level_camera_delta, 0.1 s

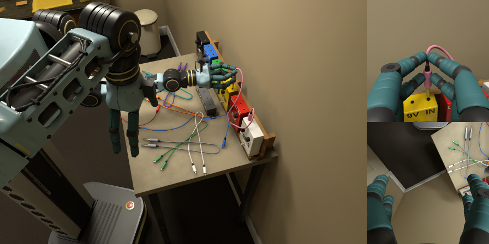R -116 443 353, 0 100 0, 23 0 97, 112, tips 19 -66 131, 19 66 131, -19 66 131, -19 -66 131. L 151 678 758, 100 -2 7, 7 3 -100, 0, tips 18 7 132, 19 -9 133, -19 -11 130, -19 11 131. Base. Camera 888, -3 78 62, 100 4 0

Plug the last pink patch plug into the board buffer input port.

R500500500 L501511499500500500500t501478488i500531481m500526486r500475486 B500500500
